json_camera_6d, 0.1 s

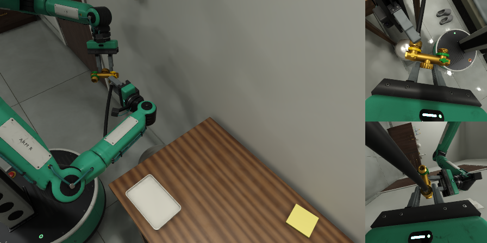R -275 -154 1102, -69 -60 40, 7 -61 -79, 30. L -313 -206 1142, 0 90 43, -100 0 0, 33. Camera 891, 0 -62 -78
{"right": {"position": [-0.275, -0.154, 1.102], "rotation": [-0.718, 0.520, -0.463, 0.068, -0.609, -0.790], "gripper": 0.030}, "left": {"position": [-0.313, -0.206, 1.142], "rotation": [0.004, 0.431, -0.902, -1.000, 0.003, -0.002], "gripper": 0.033}}

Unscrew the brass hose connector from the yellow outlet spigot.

{"right": {"position": [-0.276, -0.154, 1.101], "rotation": [-0.702, 0.640, -0.313, -0.208, -0.604, -0.769], "gripper": 0.017}, "left": {"position": [-0.313, -0.207, 1.141], "rotation": [0.003, 0.425, -0.905, -1.000, 0.005, -0.001], "gripper": 0.017}}
